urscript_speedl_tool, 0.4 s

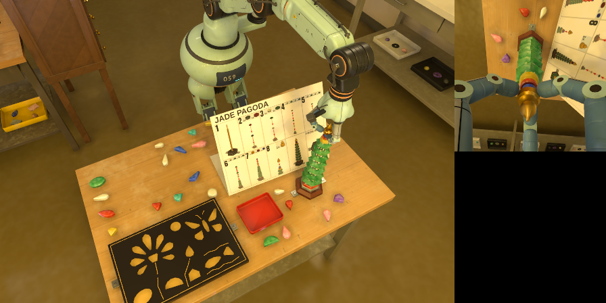R 278 728 621, 0 100 -1, -5 1 100, 24, tips 0 -23 133, 16 8 133, -17 10 133. Base. Camera 1029, -1 79 61, 100 2 0

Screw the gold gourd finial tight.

speedl(in_tool([0.001, 0.000, 0.000, 0.00, -0.01, 1.66]), a=5)
rq_move(244)
set_thumb([0.000, 0.022, -0.011])
set_index([-0.022, -0.012, -0.021])
set_middle([0.024, -0.014, -0.021])
set_base([0.000, 0.000, 0.000])
